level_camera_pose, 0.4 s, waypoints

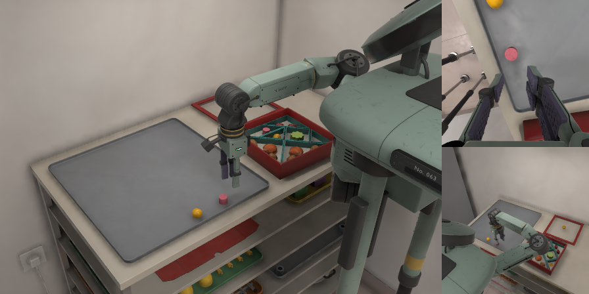R 25 787 1030, 1 100 1, -38 0 92, 36. Base. Camera 868, 0 55 83, 100 1 0
R506697508501600501462500592036 B500500500

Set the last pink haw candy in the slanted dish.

R500701503500600500474500597036
